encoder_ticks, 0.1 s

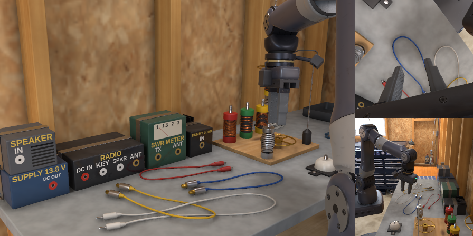R joints 54 21 82 3 86 85, 298 -308 1013, -6 16 -99, -65 74 16, 36. Torso joints 433. Camera 42 581 1256, 49 -83 -26, -86 -51 0
2658,2292,2978,2077,3030,3013,36,433

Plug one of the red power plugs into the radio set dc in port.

2511,2345,2976,1912,2956,3136,27,433
